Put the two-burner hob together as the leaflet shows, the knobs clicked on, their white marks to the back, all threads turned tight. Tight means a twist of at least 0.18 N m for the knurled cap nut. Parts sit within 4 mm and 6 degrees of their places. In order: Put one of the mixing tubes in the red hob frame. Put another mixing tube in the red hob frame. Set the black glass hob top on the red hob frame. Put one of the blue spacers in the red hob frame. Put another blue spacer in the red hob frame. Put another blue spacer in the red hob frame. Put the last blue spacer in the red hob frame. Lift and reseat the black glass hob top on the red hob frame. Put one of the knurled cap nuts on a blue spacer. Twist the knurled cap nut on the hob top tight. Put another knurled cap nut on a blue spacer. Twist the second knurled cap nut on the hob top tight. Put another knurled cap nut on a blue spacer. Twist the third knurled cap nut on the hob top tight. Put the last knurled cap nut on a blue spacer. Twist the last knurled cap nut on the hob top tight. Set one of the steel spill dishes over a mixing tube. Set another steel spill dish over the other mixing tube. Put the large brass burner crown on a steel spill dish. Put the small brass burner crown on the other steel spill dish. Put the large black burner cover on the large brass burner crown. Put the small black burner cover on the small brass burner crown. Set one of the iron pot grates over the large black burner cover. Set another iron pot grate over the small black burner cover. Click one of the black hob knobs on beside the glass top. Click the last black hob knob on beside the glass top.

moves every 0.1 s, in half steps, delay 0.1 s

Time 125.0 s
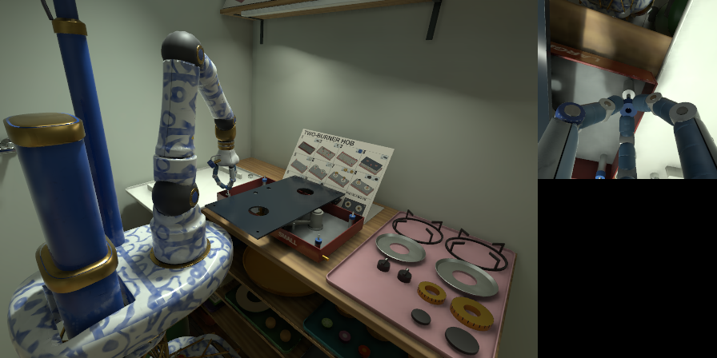C522 R466608491501600500448500585014t500486646i514507646m486507646e450495427

R500510500
R500510500
R500510500
R500510500
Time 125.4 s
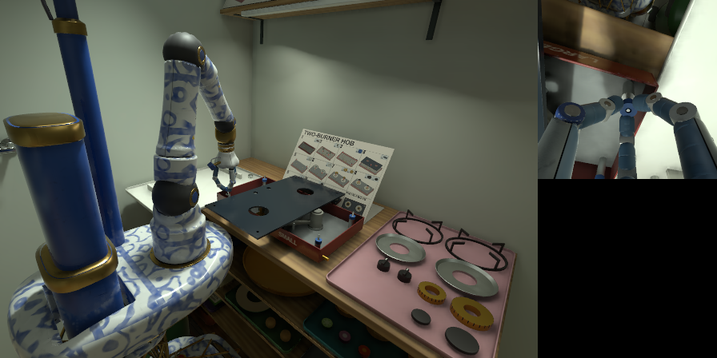C522 R466611491501600500447500585014t500486646i514507646m486507646e451496429

R500510500
R500510500
R500510500
R501510498
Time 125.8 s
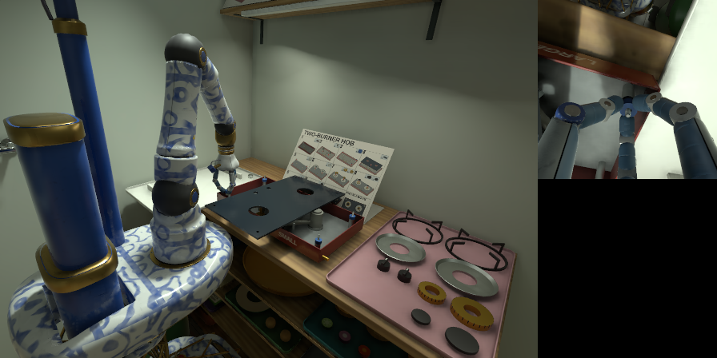C522 R466613491501600500448500585014t500486646i514507646m486507646e451496430

R501508498
hold
hold
hold
